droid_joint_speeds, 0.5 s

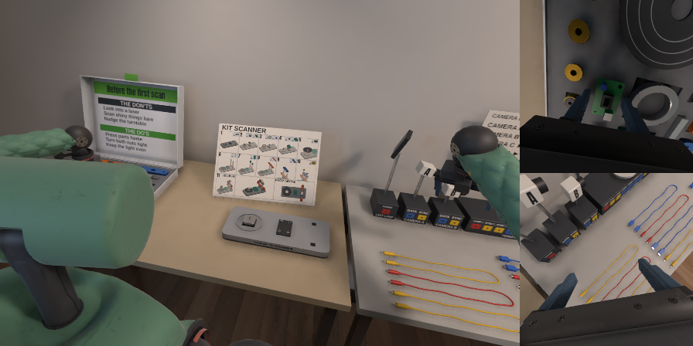R joints 115 86 -91 106 -108 101 -135, 653 -710 255, 32 -35 -88, -53 -84 14, 110. L joints 124 77 -123 113 97 -88 124, 649 522 49, 0 0 -100, 100 1 0, 56. Torso joints 479. Base. Camera -105 -267 679, 85 16 -50, 21 -98 6

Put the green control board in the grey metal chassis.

[0.00, 0.00, 0.00, 0.00, 0.00, 0.00, 0.00, 0.00, 0.00, 0.00, 0.00, 0.00, 0.00, 0.00, 0.00, 0.64, 0.000, 0.000, 0.000, 0.000]
